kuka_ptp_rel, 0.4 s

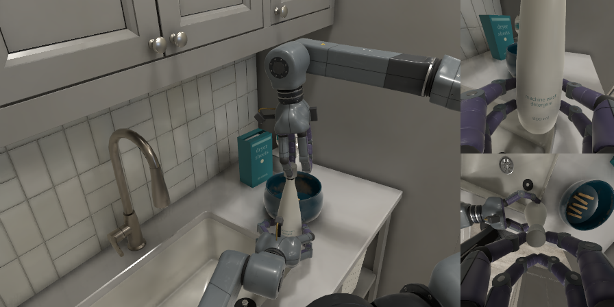R joints 113 -5 -104 46 -65 101 -109, 624 144 1202, -5 -12 -99, 93 -37 0, 26, tips 22 -24 175, 22 21 175, -22 7 175, -22 -6 175. L joints -17 49 -1 124 -139 26 -85, 624 173 987, 86 -38 -34, -41 -91 -1, 65, tips 22 44 175, 22 -40 175, -22 -44 175, -22 47 176. Torso joints 684. Camera -150 356 1678, 88 -4 -48, -9 -99 -7

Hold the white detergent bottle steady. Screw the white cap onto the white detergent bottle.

R: PTP_REL {A1 -0.12, A2 -0.22, A3 -0.07, A4 -0.25, A5 -0.02, A6 -0.06, A7 -0.04}
R: GRIP(10.9)
L: PTP_REL {A1 -0.04, A2 0.05, A3 0.03, A4 -0.01, A5 0.05, A6 -0.05, A7 0.00}
L: GRIP(50.1)
